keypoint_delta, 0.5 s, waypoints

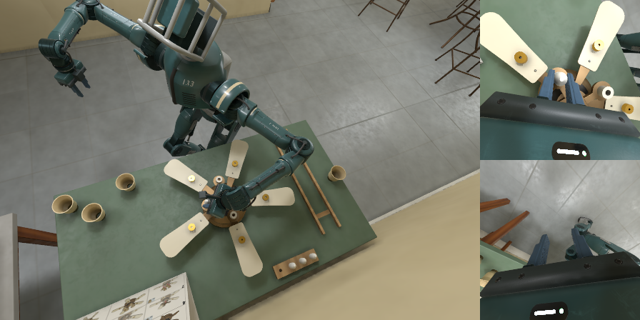R -606 829 700, 0 100 0, 26 0 96, 44. L -32 848 216, -48 87 15, 29 0 96, 22. Base. Camera 1024, 10 90 43, 99 -11 0

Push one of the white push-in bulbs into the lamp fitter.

R500500500 L500500500504500513496500487 B500500500
